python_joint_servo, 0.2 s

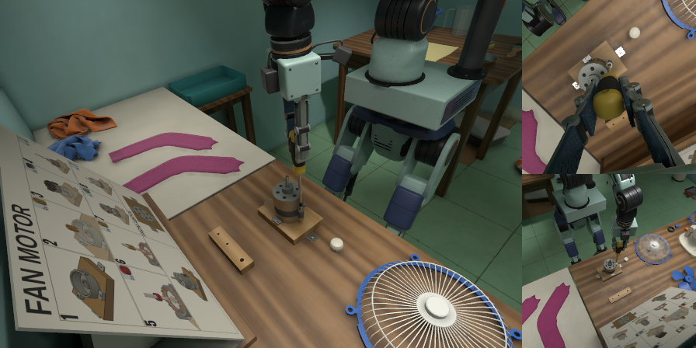R joints -5 16 0 115 2 50 -152, 439 39 1006, -3 2 -100, 41 91 0, 31. Torso joints 380. Base. Camera 789 385 1338, -46 -63 -63, -76 65 -10
arm.servo_j([-0.086, 0.284, -0.006, 2.007, 0.030, 0.880, -2.656])
arm.gripper.move(0.031)
torso.move(0.380)
base.move(0.000, 0.000, 0.000)

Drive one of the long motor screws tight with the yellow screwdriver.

arm.servo_j([-0.137, 0.278, -0.075, 2.025, 0.069, 0.858, -2.224])
arm.gripper.move(0.020)
